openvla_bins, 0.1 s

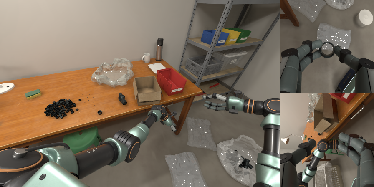R 352 38 597, -68 -10 72, 53 60 59, 44, tips 0 -31 146, 12 30 147, -12 30 147. L 244 249 824, 56 62 55, 26 50 -83, 21, tips 0 21 144, 12 -17 146, -12 -18 146. Head 25 40. Camera 1373, 0 -76 -65

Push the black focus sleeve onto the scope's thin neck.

127 132 131 142 132 125 88 128 128 128 128 128 128 128 128 128 130 116 119 115 129 121 13 128 128 128 128 128 128 128 128 128 128 128
